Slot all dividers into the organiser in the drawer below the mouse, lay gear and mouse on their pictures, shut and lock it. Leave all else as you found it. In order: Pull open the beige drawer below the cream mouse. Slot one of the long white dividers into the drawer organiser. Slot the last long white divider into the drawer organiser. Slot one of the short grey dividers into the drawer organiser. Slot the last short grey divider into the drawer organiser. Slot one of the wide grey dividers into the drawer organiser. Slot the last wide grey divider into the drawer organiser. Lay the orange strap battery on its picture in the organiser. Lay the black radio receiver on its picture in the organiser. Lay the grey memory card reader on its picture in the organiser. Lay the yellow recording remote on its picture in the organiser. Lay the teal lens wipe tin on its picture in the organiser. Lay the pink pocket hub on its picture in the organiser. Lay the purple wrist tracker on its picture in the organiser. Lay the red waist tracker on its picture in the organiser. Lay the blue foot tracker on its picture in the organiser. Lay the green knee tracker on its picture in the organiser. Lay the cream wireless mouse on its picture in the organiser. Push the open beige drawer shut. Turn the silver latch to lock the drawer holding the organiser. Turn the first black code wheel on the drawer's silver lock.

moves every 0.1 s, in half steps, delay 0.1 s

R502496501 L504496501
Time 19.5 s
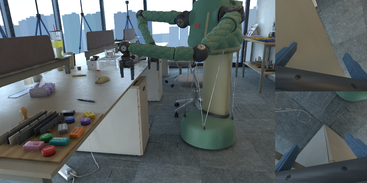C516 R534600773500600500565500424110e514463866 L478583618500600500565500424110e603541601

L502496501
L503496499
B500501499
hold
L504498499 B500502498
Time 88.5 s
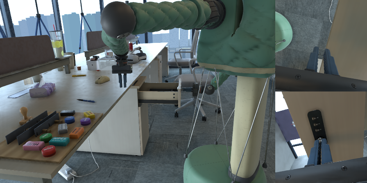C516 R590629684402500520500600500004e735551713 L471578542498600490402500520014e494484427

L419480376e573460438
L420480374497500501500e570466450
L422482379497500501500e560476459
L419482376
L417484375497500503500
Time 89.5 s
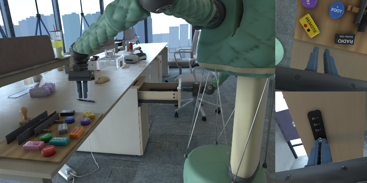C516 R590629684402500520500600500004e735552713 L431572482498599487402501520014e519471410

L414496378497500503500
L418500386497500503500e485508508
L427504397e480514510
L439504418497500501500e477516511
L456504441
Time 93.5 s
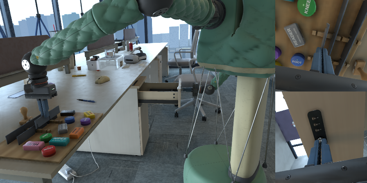C516 R590629684402500520500600500004e735551713 L405574447500600499402500520002e517472411

L588472614e525490487
L594490622
L592496622
L593502620
L591504623e485506508
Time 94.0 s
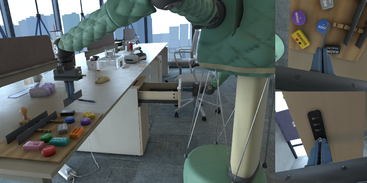C516 R590629684402500520500600500004e735551713 L429567477500600499402500520002e524468408

L590506627e478514509
L587508624e465516518
L587510624e458516520
L586512626e444524530
L586516626e435532535
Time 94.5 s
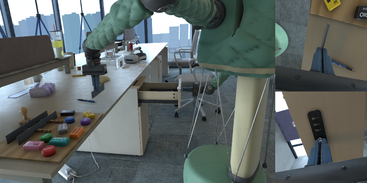C516 R590629684402500520500600500004e735552713 L451569509500600499402500520002e516472412

L583516625
L584516627
L584516627
L582518627
L581520629
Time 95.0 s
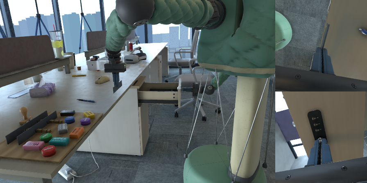C516 R590629684402500520500600500004e735552713 L472574541500600499402500520002e495483427

L578518627
L578520627e400566616
L579522628
L577522629502500501500
L578524627
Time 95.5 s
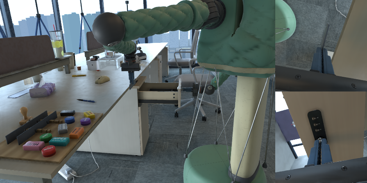C516 R590629684402500520500600500004e735551713 L492580574500600499402500520002e470501457

L574526626e432574659
L575526629e442572668
L574528632e453572672
L571528629e470572671
L571530629e483568671
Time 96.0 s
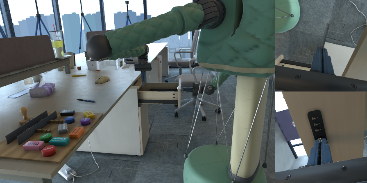C516 R590629684402500520500600500004e735551713 L510588607500600499402500520002e457520499

L571530629e494562669
L567532626e507558661
L566534625e517554656
L566536630e528552655
L563536627e536548645
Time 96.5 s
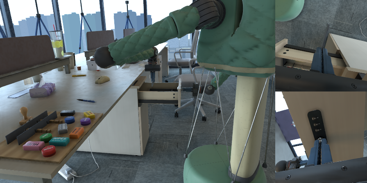C516 R590629684402500520500600500004e735551713 L526596638500600499402500520002e458532533

L561538626e544544639
L561540628e552542635
L561544628e557538631
L557546625e562534622
L555552624e571534616
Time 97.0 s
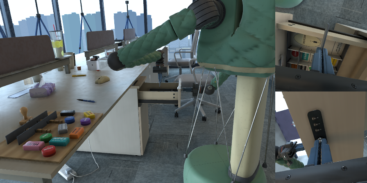C516 R590629684402500520500600500004e735552713 L544608675500600499402500520002e473544576

L550558620e576532608
L544566608e576534595
L530570580e564532568
L516564547e546528539
L504548518
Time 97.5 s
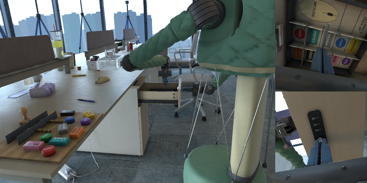C516 R590629684402500520500600500004e735552713 L556625702500600499402500520002e490552597

L497528501
L497512497
hold
hold
hold
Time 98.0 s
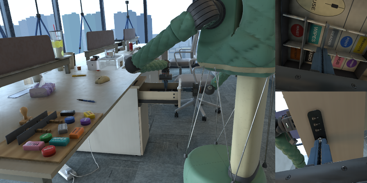C516 R590629684402500520500600500004e735552713 L556631703500600500402500520002e491554597

hold
hold
L497496495
hold
L497498495
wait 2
L501506498
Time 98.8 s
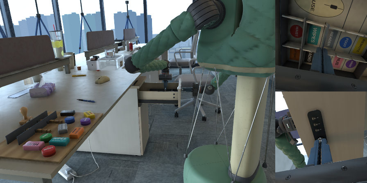C516 R590629684402500520500600500004e735551713 L556631702500600500402500520002e491554596

L500516500
L500520500501500498500
L500516500
L502518501
L502524501
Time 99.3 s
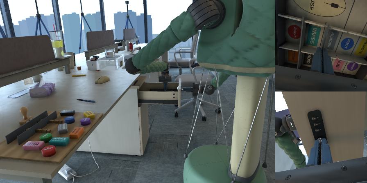C516 R590629684402500520500600500004e735551713 L556635703501600500402501520002e492556596

L501530498
L501530498
L501518498
hold
hold
